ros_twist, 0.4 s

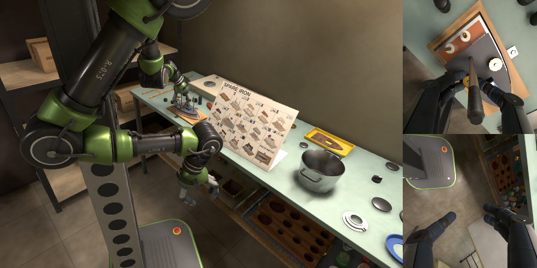R 161 -216 152, 31 1 -95, 95 4 31, 49, tips 0 -34 146, 12 32 147, -12 32 147. L 288 550 55, -1 0 -100, 96 -27 -1, 15, tips 0 17 144, 12 -15 146, -12 -15 146. Base. Camera -29 -694 775, 28 76 -59, 95 -31 4

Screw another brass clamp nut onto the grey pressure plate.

right_twist: {linear: {x: 0.000, y: 0.000, z: 0.000}, angular: {x: 0.00, y: 0.00, z: 0.00}}
right_gripper: {position: 0.050}
right_thumb: {thumb_x: 0.000, thumb_y: 0.000, thumb_z: 0.000}
right_index: {index_x: 0.000, index_y: 0.000, index_z: 0.000}
right_middle: {middle_x: 0.000, middle_y: 0.000, middle_z: 0.000}
left_twist: {linear: {x: -0.001, y: 0.003, z: 0.000}, angular: {x: 0.00, y: 0.02, z: 1.89}}
left_gripper: {position: 0.018}
left_thumb: {thumb_x: 0.000, thumb_y: 0.003, thumb_z: 0.000}
left_index: {index_x: 0.000, index_y: 0.000, index_z: 0.000}
left_middle: {middle_x: 0.000, middle_y: 0.000, middle_z: 0.000}
cmd_vel: {linear: {x: 0.000, y: 0.000}, angular: {z: 0.000}}
